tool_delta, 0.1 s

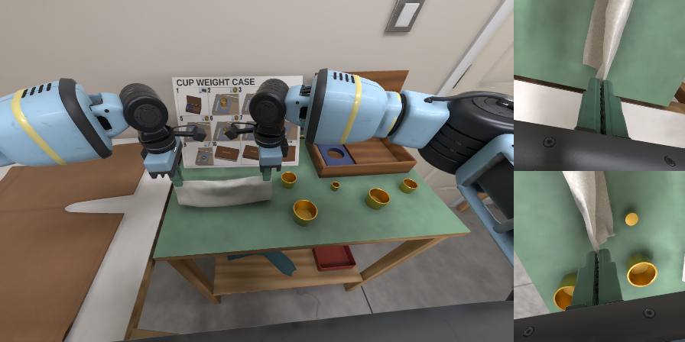R 26 375 337, 0 100 1, -7 -1 100, 2. L -210 375 317, -1 100 0, 9 0 -100, 2. Base. Camera 486, 0 73 69, 100 0 0

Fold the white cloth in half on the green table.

R500474526500500500498 L500526525500500500499
